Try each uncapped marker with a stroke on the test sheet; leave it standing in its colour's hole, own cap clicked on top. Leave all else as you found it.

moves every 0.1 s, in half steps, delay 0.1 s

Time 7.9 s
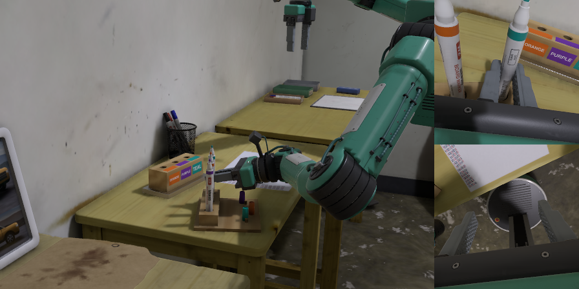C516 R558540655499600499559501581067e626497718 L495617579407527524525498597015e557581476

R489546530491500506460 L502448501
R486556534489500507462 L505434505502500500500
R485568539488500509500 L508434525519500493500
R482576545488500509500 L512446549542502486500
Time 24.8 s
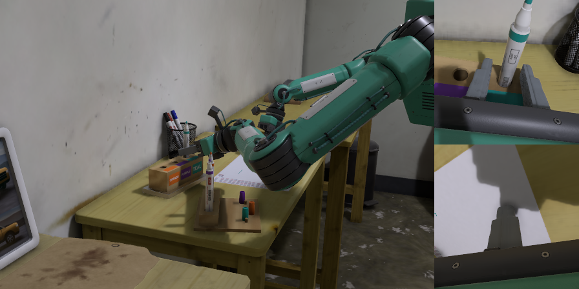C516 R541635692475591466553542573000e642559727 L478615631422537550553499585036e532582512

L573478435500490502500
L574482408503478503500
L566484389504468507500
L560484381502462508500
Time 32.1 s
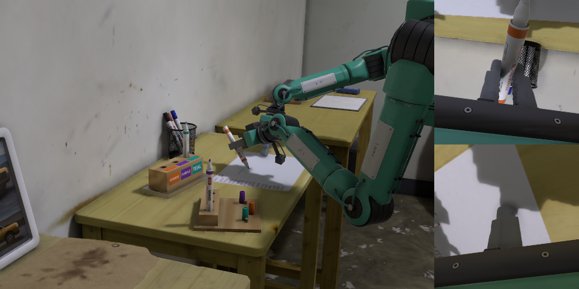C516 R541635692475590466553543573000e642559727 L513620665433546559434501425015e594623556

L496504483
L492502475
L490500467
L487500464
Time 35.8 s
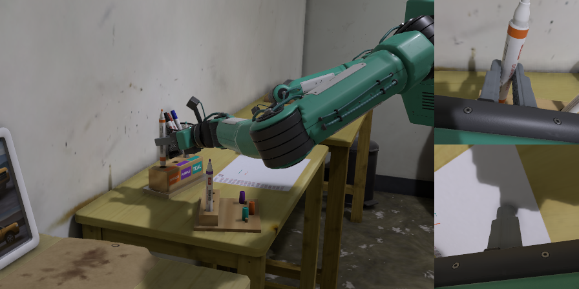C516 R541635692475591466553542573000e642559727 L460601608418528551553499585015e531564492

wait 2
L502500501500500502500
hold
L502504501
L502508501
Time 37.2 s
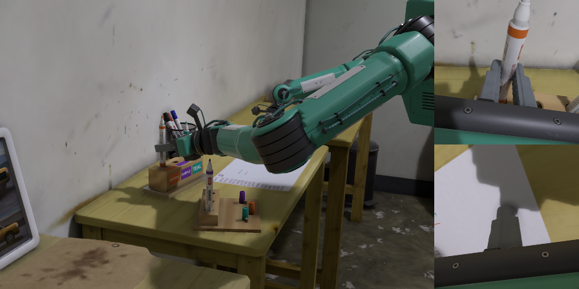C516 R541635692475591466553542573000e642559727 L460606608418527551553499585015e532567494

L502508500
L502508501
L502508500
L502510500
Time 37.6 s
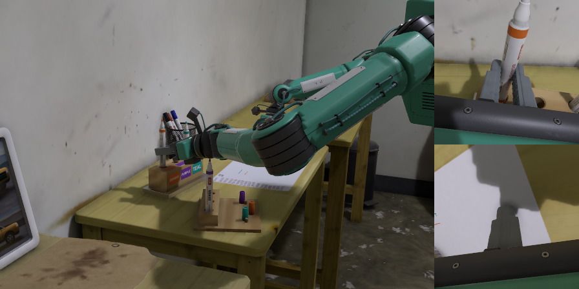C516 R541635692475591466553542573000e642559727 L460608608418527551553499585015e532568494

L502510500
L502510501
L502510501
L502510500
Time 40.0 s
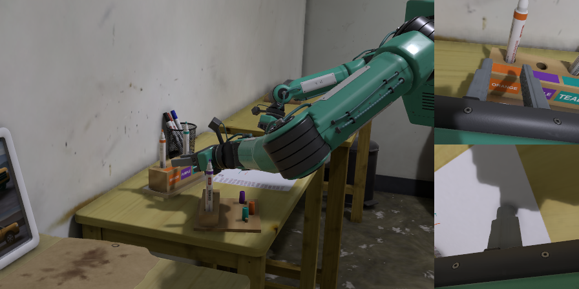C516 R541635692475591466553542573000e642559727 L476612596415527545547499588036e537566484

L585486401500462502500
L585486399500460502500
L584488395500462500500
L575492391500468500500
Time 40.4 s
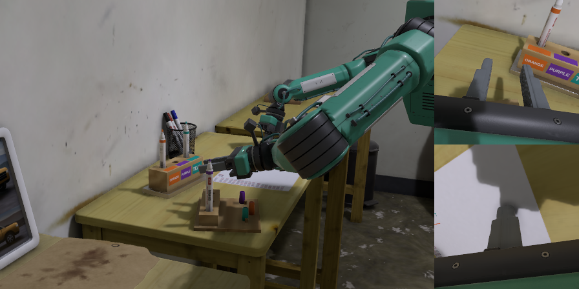C516 R541635692475591466553542573000e642559727 L493609575406527522523499597036e543562475

L562496392498474500500
L542500412498484500500
L524502437500492500500
L510502465
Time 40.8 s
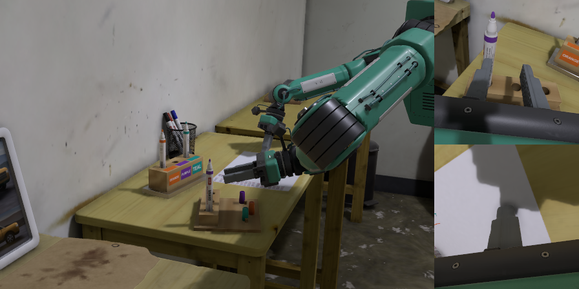C516 R541635692475591466553542573000e642559727 L506608554404528505505499600036e547554467

hold
L502500500
hold
hold
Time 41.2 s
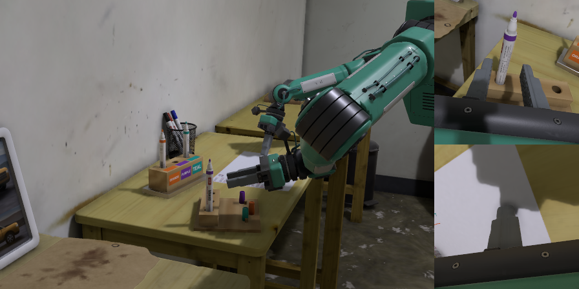C516 R541635692475591466553542573000e642559727 L507608550404528504504499600036e548551465

hold
hold
L505500503
hold
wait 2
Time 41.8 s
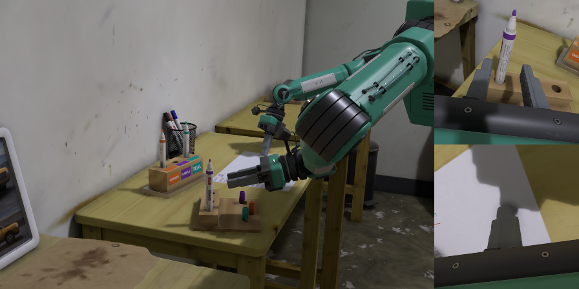C516 R541635692475591466553542573000e642559727 L507609550404528504504499600036e548551466

L492506500
L479516499500498502500
L465526500
L457534500
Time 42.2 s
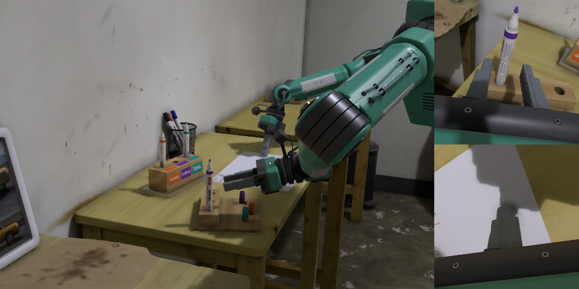C516 R541635692475591466553542573000e642559727 L504611550404527503503499600036e548552466

L455532501498500500500
L461524501
L471512501
L482504500
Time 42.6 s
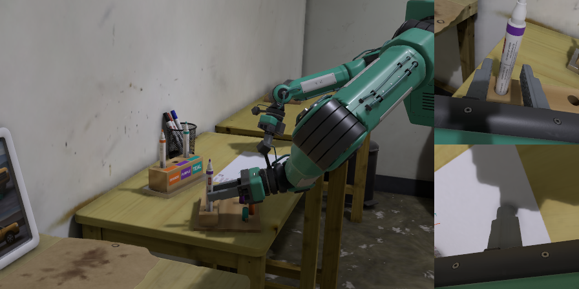C516 R541635692475591466553542573000e642559727 L495618550404527503503500600036e547556468

hold
L500500500
hold
hold
L502498500500500500464
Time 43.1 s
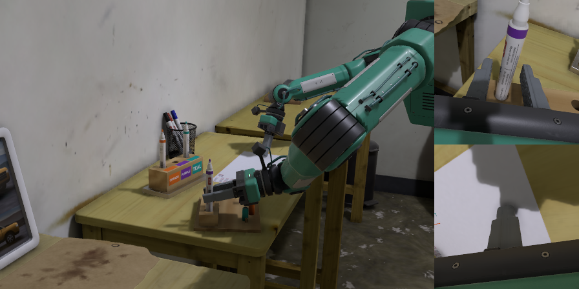C516 R541635692475591466553542573000e642559727 L493618550404527503503500600036e547556468

hold
hold
hold
L502494501
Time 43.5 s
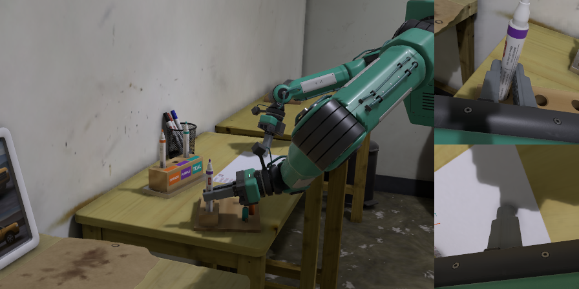C516 R541635692475591466553542573000e642559727 L493618550404527503503500600015e547556468

L502482501
L502466501
L502446500
L503432505504500501500
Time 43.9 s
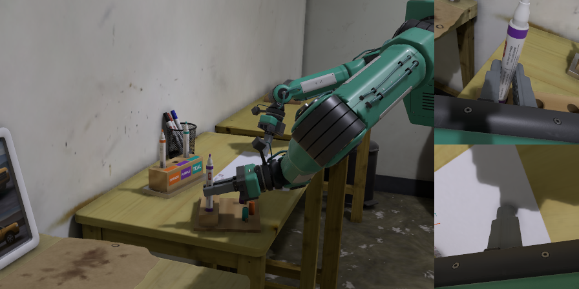C516 R541635692475591466553542573000e642559727 L493614550404527503503500600015e547554468

L507428529522502499500
L514436558542502494500
L521460587563502487500e486524520
L526482609578502483500
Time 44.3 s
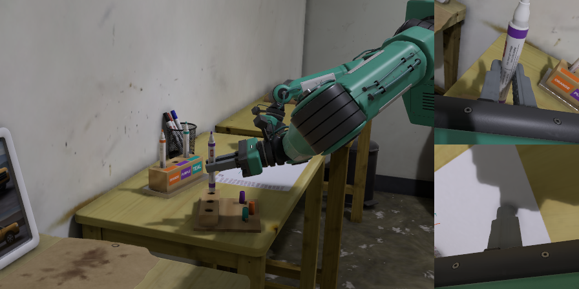C516 R541635692475591466553542573000e642559727 L495600558405529509503479598015e546548466

L527496621584500480500
L527502621581496476500
L529506619578492475500
L529510619577492471500
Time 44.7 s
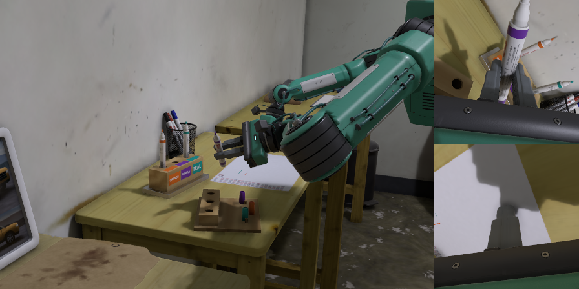C516 R541635692475591466553542573000e642559727 L500600583409534525493429570015e544564475

L529512619577490469500
L529510619574490466500
L529510619574488464500e521596594
L529510619573486460500e528588598
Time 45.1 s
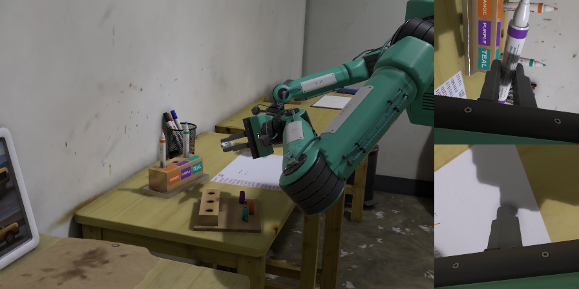C516 R541635692475591466553542573000e642559727 L506602607415537538469407521015e546586492

L529512619570486458500e537584604
L529510619568486457500e544580607
L531512618567484453500e552574611
L530512616564484452500e558564613
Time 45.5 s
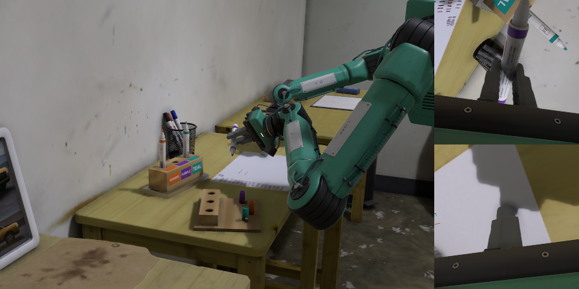C516 R541635692475591466553542573000e642559727 L511605632423541548442424472015e554604513

L530514614562482450500e565556614
L529520610560480449500e570548611
L524540591556478451500
L518558568549476457500
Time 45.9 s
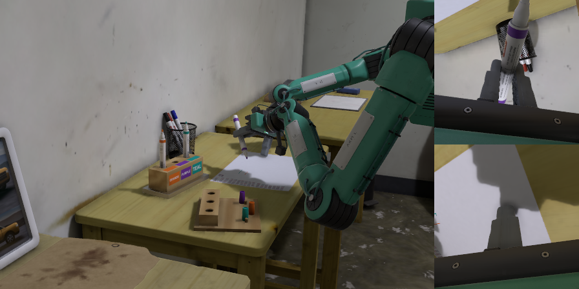C516 R541635692475591466553542573000e642559727 L517609656431545557428470437015e567616537

L511558538538480468500
L506546517524486480500
L501526504512494489500
L500508498503498497500
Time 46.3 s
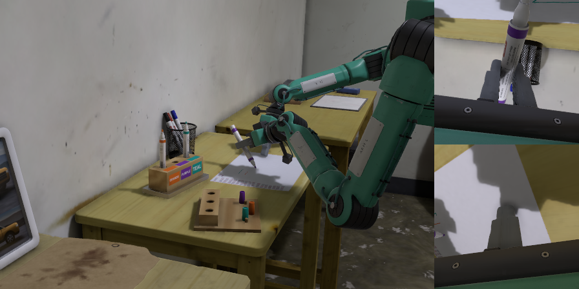C516 R541635692475590466553543573000e642559727 L519619664433546559434501425015e582622547

hold
hold
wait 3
L499498496
hold
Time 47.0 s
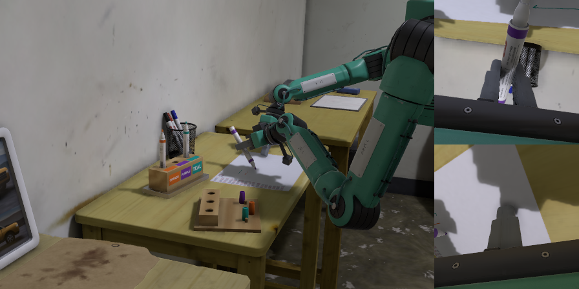C516 R541635692475590466553543573000e642559727 L519620663433546559434501425015e583622547

hold
hold
L500504498
L499508496
L498508490
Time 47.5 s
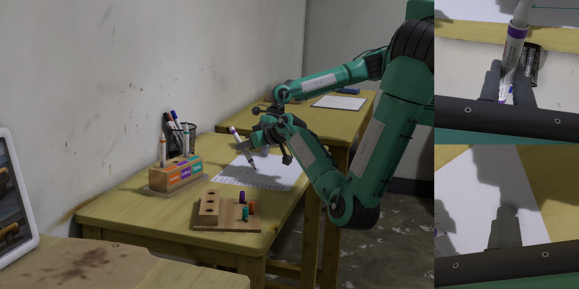C516 R541635692475590466553543573000e642559727 L518620663433546559434501425015e583622547

L496504483
L491500473
L490500467
L487500464
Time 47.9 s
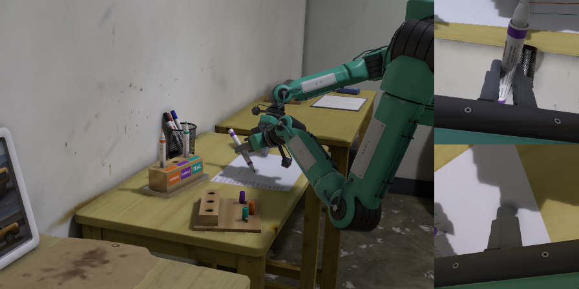C516 R541635692475590466553543573000e642559727 L517621660433546559434502425015e583622544

L487500464
L490500467e486496468
L491500473
L494500485
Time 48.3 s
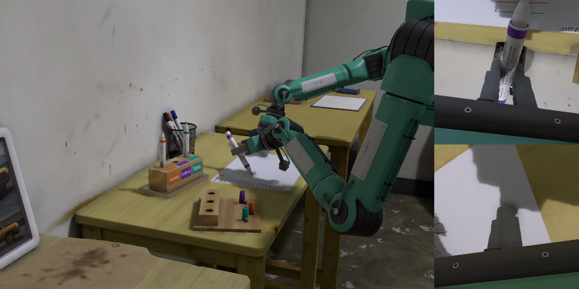C516 R541635692475590466553543573000e642559727 L515621653433546559434501425015e581622537

hold
L501500498
hold
L500496498499502502500
R502500500 L497478495492506508500
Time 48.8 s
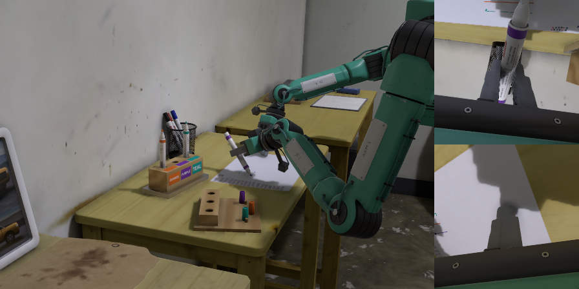C516 R541635692475590466553543573000e642559727 L514621651433546559434501425015e580621535

R502496500 L492454492480514519500
R502486500 L483436479460526538500
R502476500 L474430467441536555500
R502468501 L465440457431540564500
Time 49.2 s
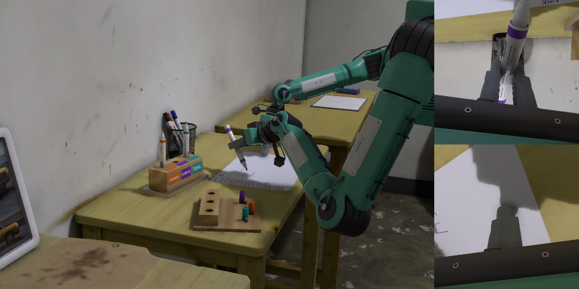C516 R541634692475591466553542573000e642558727 L512614649433545559428480433015e570618531

R505462505 L462452454426542569500e382410436
R506458509 L462464452425542572500
R507456511 L462466452423540572500
R507456513 L460470454420538571500
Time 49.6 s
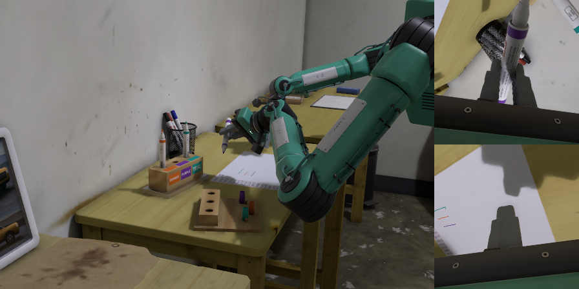C516 R541627693475591466553542573000e644555729 L504603640429540558440422481015e547600518

R508456515 L460470454418536569500
R508460517 L458474453418534569500
R508464517 L455476451418532569500
R508468515 L449484453417532567500
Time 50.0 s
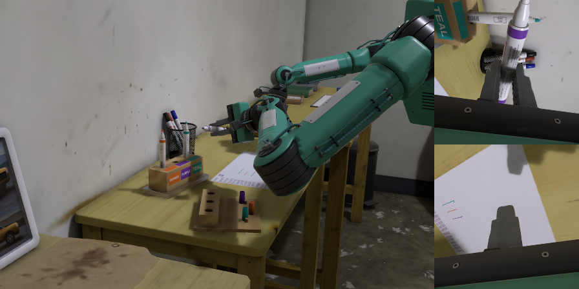C516 R542618696475591466553542573000e646551731 L495598631424535555489410542015e534581507

R507476513 L446492453415530566500e470424468
R507486511 L439502453415526564500e475432475
R504492507 L434508458420524560500
R503496505 L430514476438518548500
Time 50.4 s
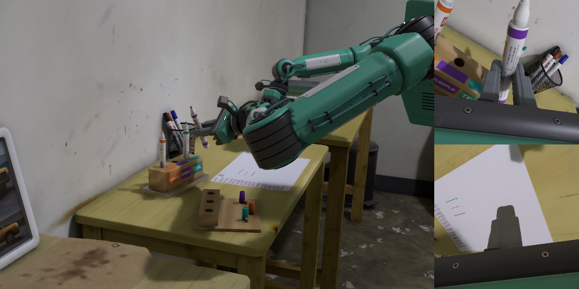C516 R544613699475591466553542573000e648549732 L484597621420530553538457582015e527566500

L433518494456512531500
L449514508475506516500
L466506514
L486502510
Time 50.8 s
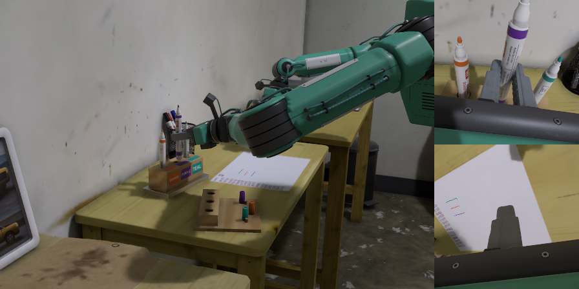C516 R544613700475591466553542573000e648548733 L470600619418527551553498585015e525561501

hold
hold
hold
hold
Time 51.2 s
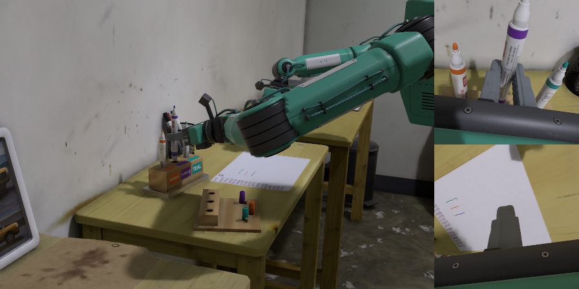C516 R544613700475591466553542573000e648548733 L468601620418527551553499585015e525562502

R502498500
L504498501
R504498501 L505498503
hold
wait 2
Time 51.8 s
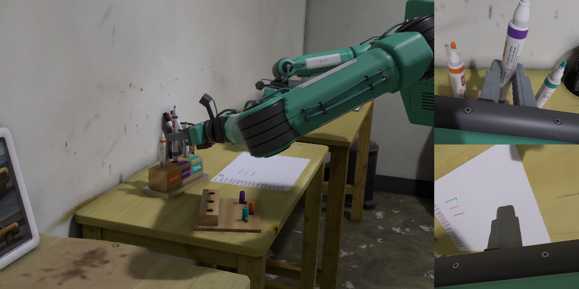C516 R544613700475591466553542573000e648548733 L468601620418527551553499585015e525562502

hold
L502498500500500502500
R502498500 L500500498
L500504498500500502500
L502508500
L504510501
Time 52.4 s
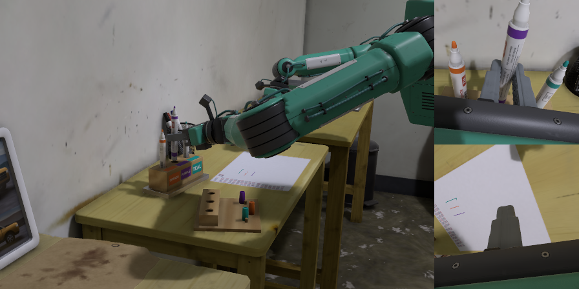C516 R544613700475591466553542573000e648548733 L467602620418526551553499585015e525562502

L504510499
L502510500
L502512500
L500516500
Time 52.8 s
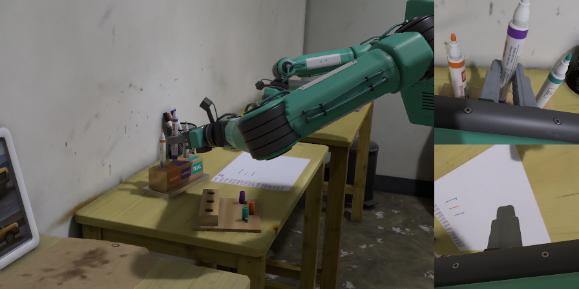C516 R544613700475591466553542573000e648548733 L468603620418525551553499585015e525563503

L500520500
L500510500
L502506500
L502506500
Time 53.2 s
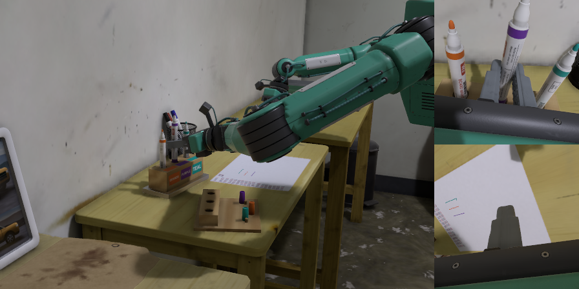C516 R544613700475591466553542573000e648548733 L468607620418526551553499585015e526565503

L502508500
L502510500
L500510500
L502510500
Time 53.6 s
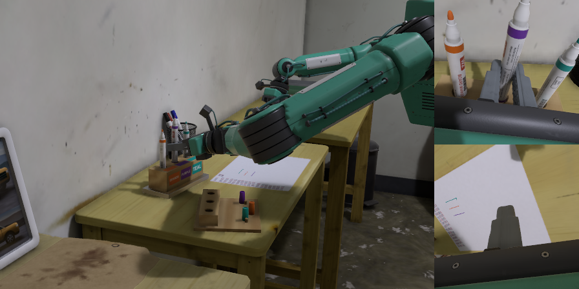C516 R544613700475591466553542573000e648548733 L468609620418526551553499585015e526566504

L502508500
L502510501
L502508501
L502508500
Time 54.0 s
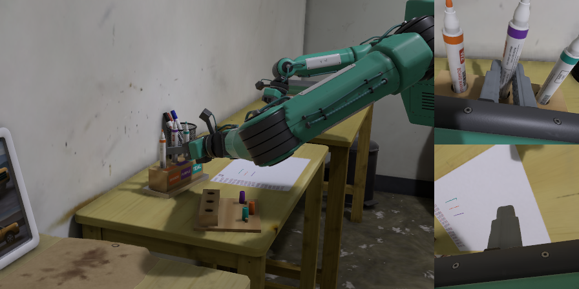C516 R544613700475591466553542573000e648548733 L468611620418526551553499585015e526567504

L500508500
L500510500
L502510500
L502510500
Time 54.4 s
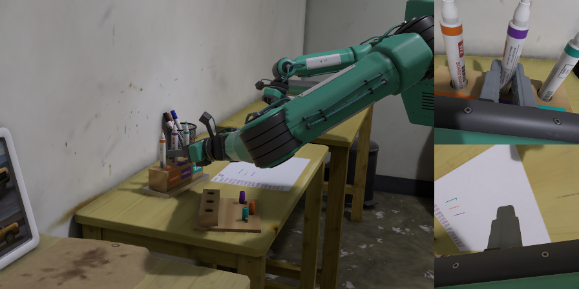C516 R544613700475591466553542573000e648548733 L468614620418526551553499585015e527568505

L500508500
L500504500
hold
hold
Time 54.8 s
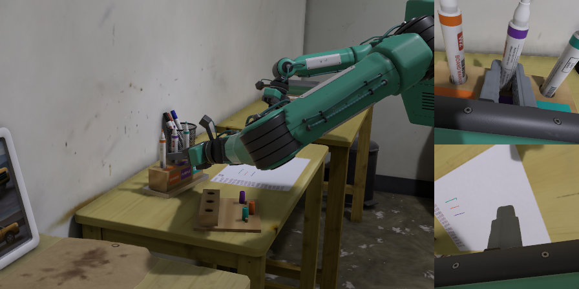C516 R544613700475591466553542573000e648548733 L468616620418526551553499585015e527569505

L502500500500500502511
hold
hold
hold
hold
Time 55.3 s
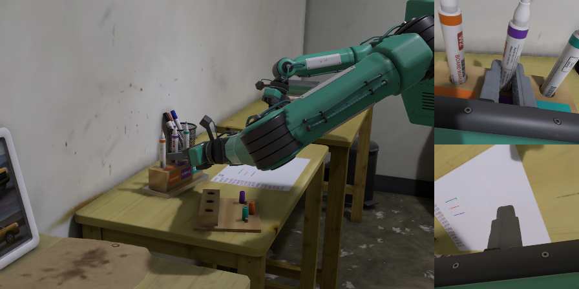C516 R544613700475591466553542573000e648548733 L468615620418526551553499585015e527569505

hold
hold
L502496500
L511494495
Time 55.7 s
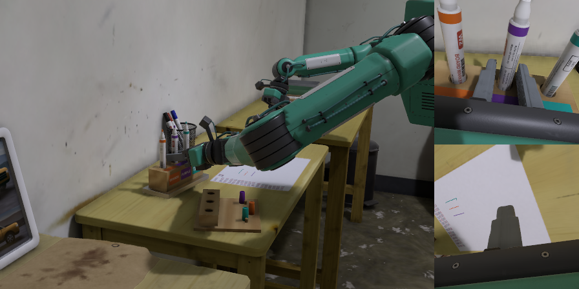C516 R544613700475591466553542573000e648548733 L468616620418526551553499585026e527569505

L527488485
L548484468497500497500
L567482447496500491500e508468449
L579486427489500480500e509448436
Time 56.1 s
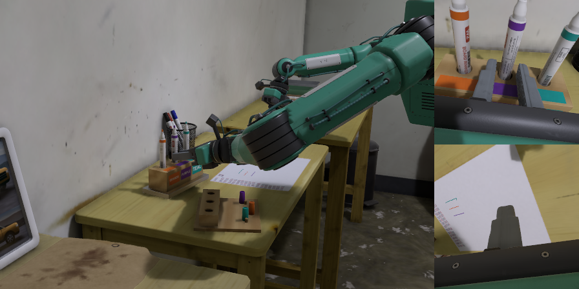C516 R544613700475591466553542573000e648548733 L474614616418528551553499585026e528568501

L575492412479500466500
L569496403473500455500
L568498399470500452500
L570500399469502450500
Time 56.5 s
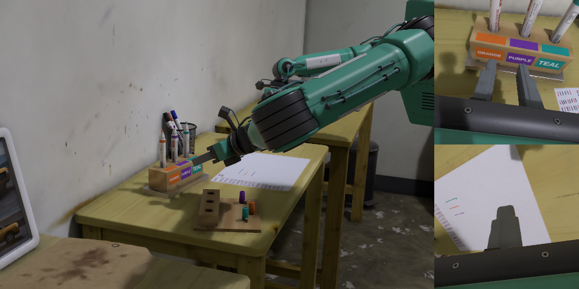C516 R544613700475591466553542573000e648548733 L489612597429554545552499585026e531554486

L572500396469502450500
L572504396469500450500
L574510396472500451500
L572518396472500453500
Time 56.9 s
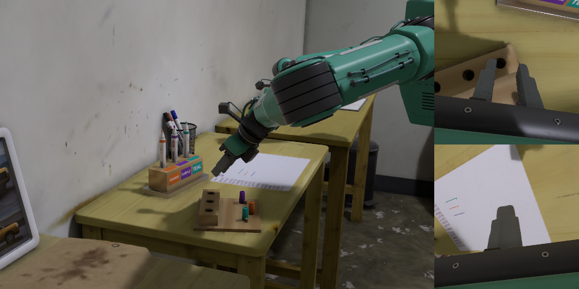C516 R544613700475591466553542573000e648548733 L503613576453583530553499585026e538539472

L570528397473500457500
L559530414479500464500
L544528436485500473500
L528520462490500484500
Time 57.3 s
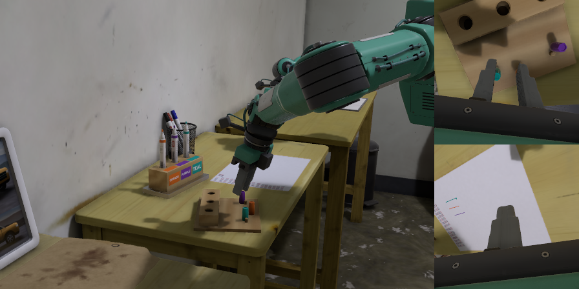C516 R544613700475591466553542573000e648548733 L516618556478596515553499585026e546531463

L515508484
hold
hold
L502512500
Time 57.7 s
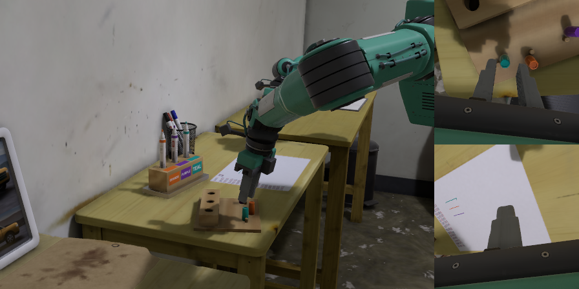C516 R544613700475591466553542573000e648548733 L519620553482598512553499585026e547529462

L500526500500500498500
L502538500
L502540500
L502534500498500500500
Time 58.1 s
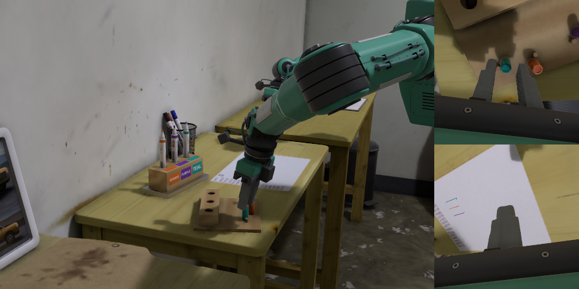C516 R544613700475591466553542573000e648548733 L519626553484598512553498585026e546531463

L502522500
L504510501
hold
L502498500
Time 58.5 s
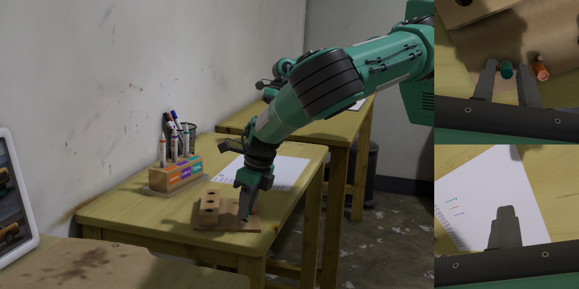C516 R544613700475591466553542573000e648548733 L519631553483598511553499585026e544534465

hold
hold
hold
L502498501500500500474
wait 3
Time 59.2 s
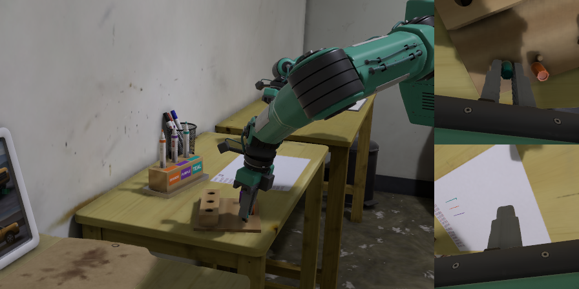C516 R544613700475591466553542573000e648548733 L518631553484598511553499585014e544534465

L502488500
L502472500
L500448510500500502500
L495426530503500503500
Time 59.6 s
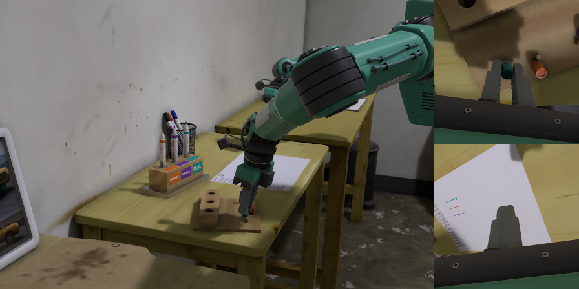C516 R544613700475591466553542573000e648548733 L518627553483598511553499585013e545533464

L484418560503500505500
L475426591504500507500
L470434612504500507500e433536570
L467438619506500509500
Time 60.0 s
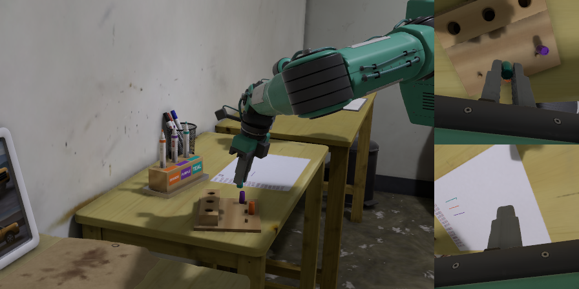C516 R544613700475591466553542573000e648548733 L514612567480597514553499585013e541534468

L467436617507500511500
L468438615507500511500
L469436617507500511500
L467438617506500509500
